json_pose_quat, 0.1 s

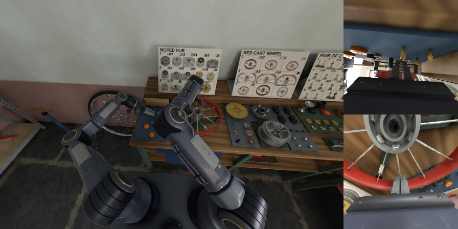R 592 -13 80, 13 25 -96, -87 49 0, 2. L 553 183 28, 1 -82 -57, 100 1 0, 8. Base. Head 5 52. Camera 49 9 679, 61 5 -79, 9 -100 0
{"right": {"position": [0.592, -0.013, 0.080], "rotation": [0.121, -0.499, 0.855, 0.073], "gripper": 0.002}, "left": {"position": [0.553, 0.183, 0.028], "rotation": [0.329, 0.623, 0.630, -0.327], "gripper": 0.008}, "base": [0.000, 0.000, 0.000], "head": [0.087, 0.906]}

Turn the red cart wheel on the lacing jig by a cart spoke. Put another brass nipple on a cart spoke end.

{"right": {"position": [0.589, -0.011, 0.080], "rotation": [0.120, -0.513, 0.846, 0.075], "gripper": 0.000}, "left": {"position": [0.553, 0.183, 0.033], "gripper": 0.000}}
